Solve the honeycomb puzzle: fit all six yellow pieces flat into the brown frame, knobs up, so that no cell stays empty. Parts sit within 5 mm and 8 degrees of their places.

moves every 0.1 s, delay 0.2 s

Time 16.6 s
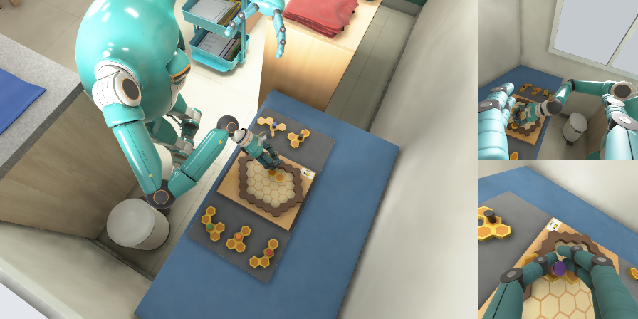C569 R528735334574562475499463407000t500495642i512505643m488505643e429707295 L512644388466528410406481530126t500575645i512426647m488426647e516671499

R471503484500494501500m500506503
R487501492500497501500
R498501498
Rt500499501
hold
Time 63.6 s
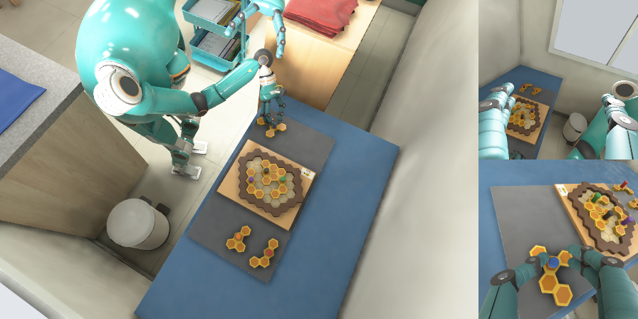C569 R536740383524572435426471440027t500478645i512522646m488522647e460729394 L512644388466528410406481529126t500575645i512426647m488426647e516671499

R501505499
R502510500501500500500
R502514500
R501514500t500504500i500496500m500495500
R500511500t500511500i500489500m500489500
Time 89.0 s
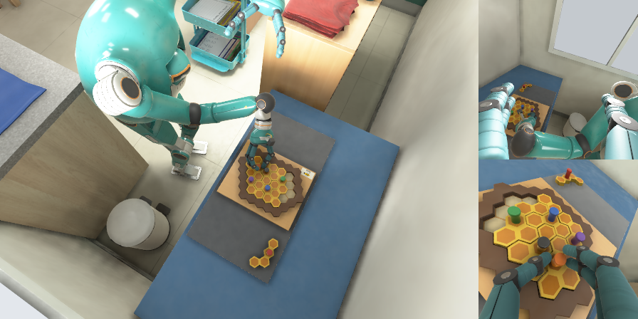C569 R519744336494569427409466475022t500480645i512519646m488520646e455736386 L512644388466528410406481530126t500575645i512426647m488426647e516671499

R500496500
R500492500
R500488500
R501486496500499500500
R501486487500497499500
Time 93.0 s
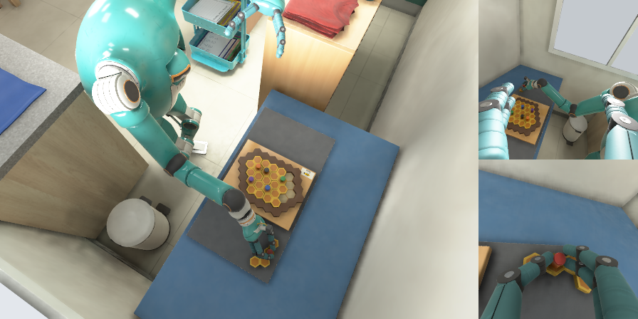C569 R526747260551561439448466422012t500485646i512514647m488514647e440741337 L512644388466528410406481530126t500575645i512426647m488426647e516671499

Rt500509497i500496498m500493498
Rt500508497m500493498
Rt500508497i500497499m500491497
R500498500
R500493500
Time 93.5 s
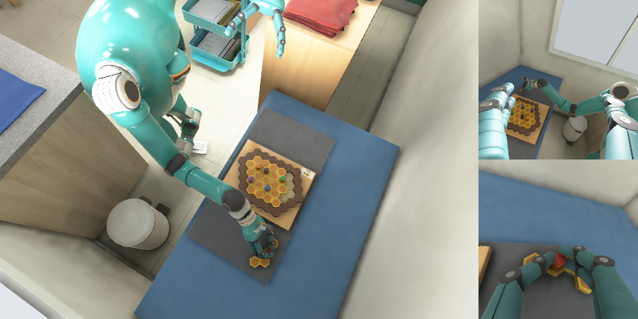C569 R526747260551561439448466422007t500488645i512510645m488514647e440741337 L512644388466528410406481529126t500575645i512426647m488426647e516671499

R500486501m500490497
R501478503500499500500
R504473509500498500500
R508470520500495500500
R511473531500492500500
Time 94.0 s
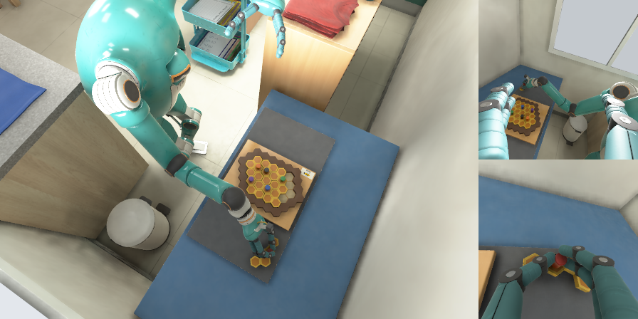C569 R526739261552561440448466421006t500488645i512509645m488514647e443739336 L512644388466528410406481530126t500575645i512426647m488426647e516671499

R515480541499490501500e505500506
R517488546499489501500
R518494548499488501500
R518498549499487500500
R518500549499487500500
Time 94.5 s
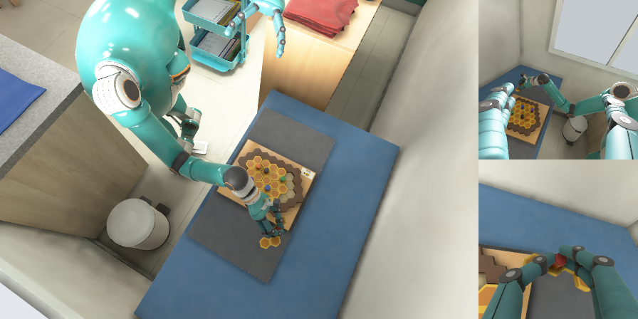C569 R534728281561560448463464414006t500488645i512509645m488514647e446740340 L512644388466528410406481530126t500575645i512426647m488426647e516671499

R517500549499488500500
R518500549499488501500e503502513
R517502545499489501500e502501511
R514506538499490500500
R511510529500492500500
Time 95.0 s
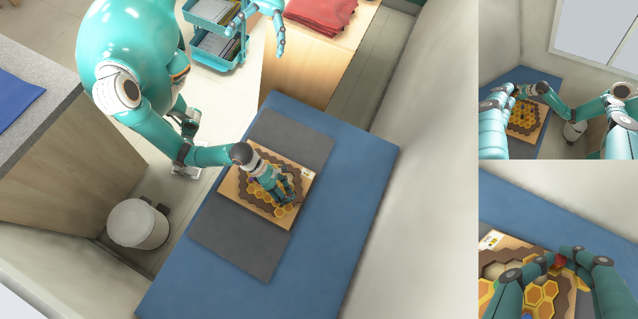C569 R543728306570560461482462409006t500488645i512509645m488514647e448741347 L512644388466528410406481530126t500575645i512426647m488426647e516671499

R506512517500495500500
R503513508
R501514503
R500511500
R500508499
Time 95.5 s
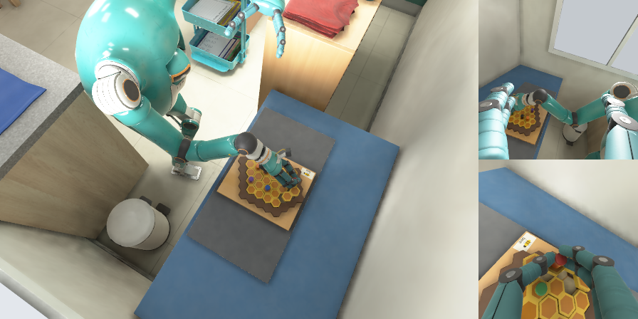C569 R549734320574560469493461408006t500488645i512509645m488514647e446743352 L512644388466528410406481529126t500575645i512426647m488426647e516671499

R500506500
Rt500506498m500489496
hold
hold
R499500500
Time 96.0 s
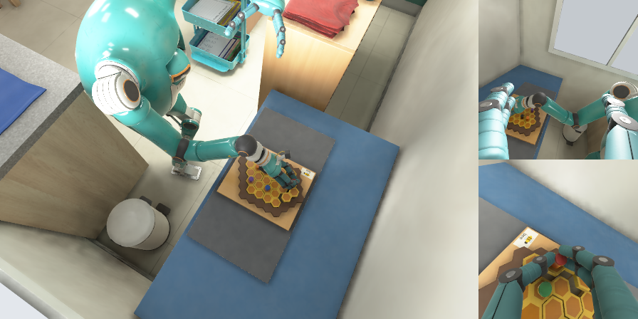C569 R549738320574560469493461408006t500488645i512509645m488514647e444744353 L512644388466528410406481530126t500575645i512426647m488426647e516671499

R498502500500501501500
R498504501500502501500
R498505502500503501500
R498506501
R499505500
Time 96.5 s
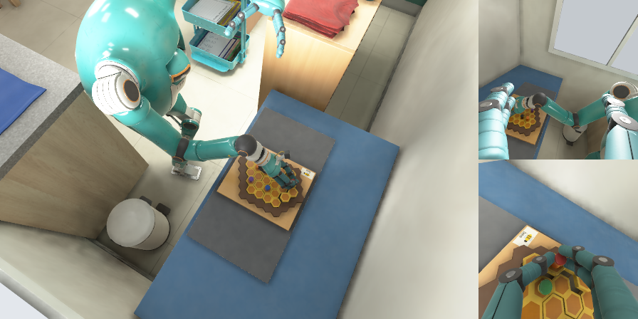C569 R548739320573561468492461408006t500487645i512509645m488513647e444744354 L512644388466528410406481529126t500575645i512426647m488426647e516671499

R500504500
R500504500
R500505500
R500505500
R500505500
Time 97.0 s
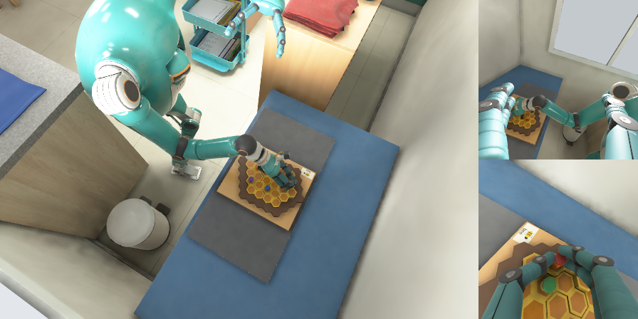C569 R548741320572561467491461408006t500487645i512509645m488513647e443745355 L512644388466528410406481529126t500575645i512426647m488426647e516671499

R500505500
R499504500
R499503500
hold
hold
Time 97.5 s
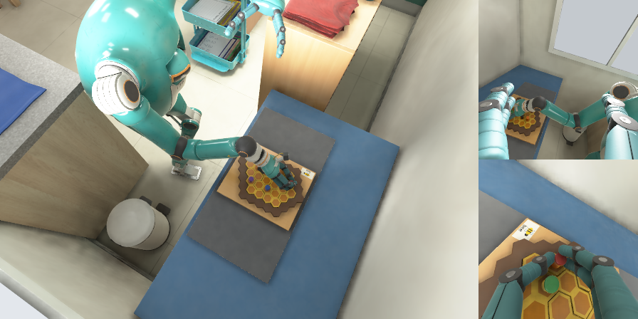C569 R548744320572561467491461408006t500488645i512509645m488513647e442745355 L512644388466528410406481529126t500575645i512426647m488426647e516671499

R500501500t500504498m500492497
Rt500501500i500499500m500498500
R500500500t500499500i500501500m500501500
Rt500497500i500503500m500502500
Rt500496500i500504500m500503500
Rt500494500i500507501m500506500
Rt500493500i500511501m500507499
Ri500509501m500505499
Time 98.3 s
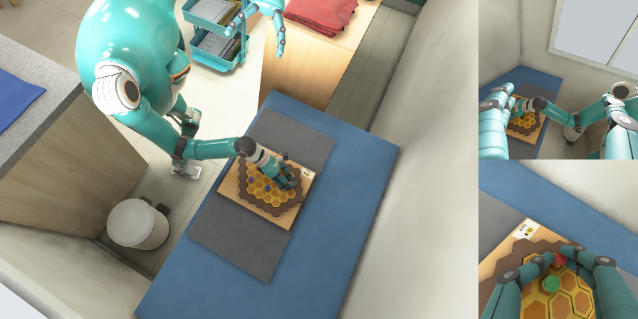C569 R548744320572561467491461408013t500484645i512512645m488517648e442745355 L512644388466528410406481530126t500575645i512426647m488426647e516671499

Rm500502499
Ri500502501
R500496500
R500490501
R501482503
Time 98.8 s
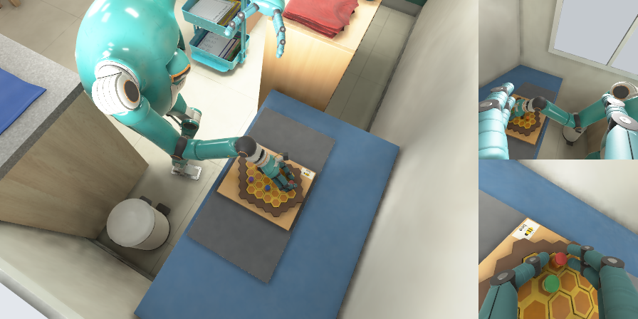C569 R548744320572561467491461408026t500478645i512521646m488522646e442745355 L512644388466528410406481530126t500575645i512426647m488426647e516671499

R502476507500501501500
R503470516501501501500e519492503
R504467526502501501500e522490508
R506466535503502501500e526487516
R507466541503502501500
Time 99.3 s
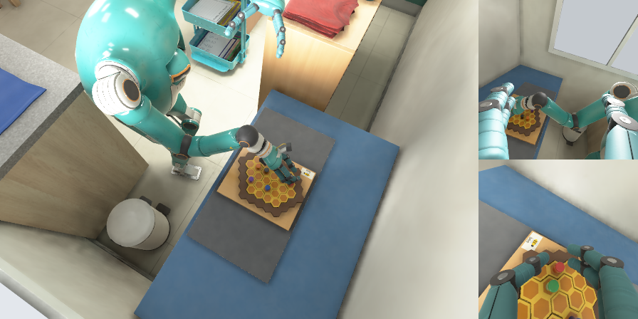C569 R549732326571562467490462408026t500478645i512521647m488522646e448743356 L512644388466528410406481530126t500575645i512426647m488426647e516671499

R507470542503502501500
R507473540503502501500
R506481533502501501500
R504488524502501501500
R502495514
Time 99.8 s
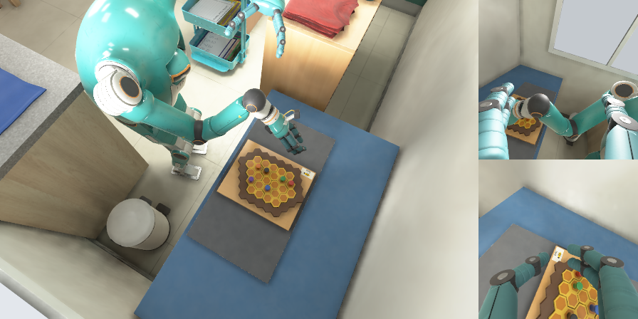C569 R553715347569564467487467407026t500478645i512521647m488522646e462735366 L512644388466528410406481530126t500575645i512426647m488426647e516671499

R501498506
hold
R500500501
hold
hold
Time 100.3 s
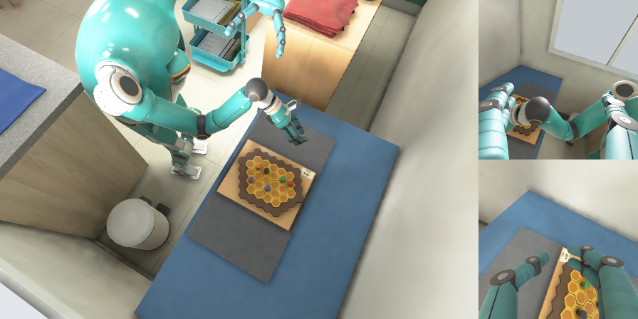C569 R553713352568565468487468406026t500478645i512521647m488522646e465732371 L512644388466528410406481530126t500575645i512426647m488426647e516671499

hold
hold
hold
hold
hold
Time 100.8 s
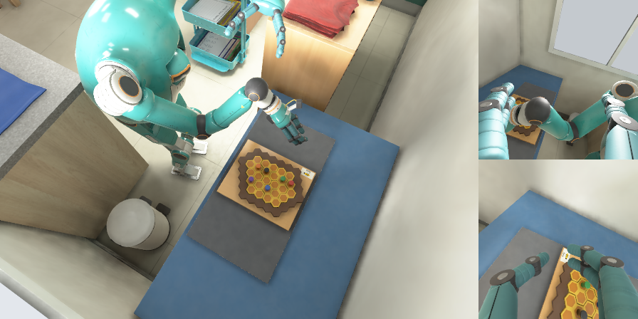C569 R553713352568565468487468406026t500478645i512521647m488522646e465732371 L512644388466528410406481529126t500575645i512426647m488426647e516671499

hold
hold
hold
hold
hold
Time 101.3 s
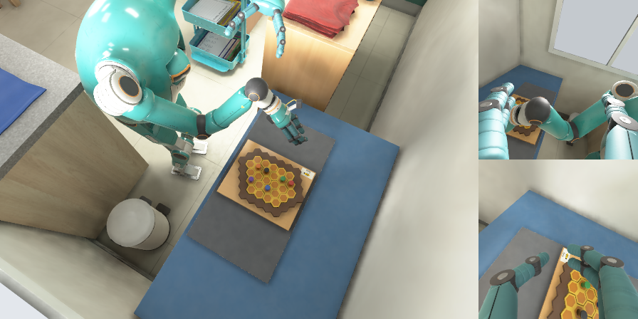C569 R553713352568565468487468406026t500478645i512521647m488522646e465732371 L512644388466528410406481529126t500575645i512426647m488426647e516671499

done
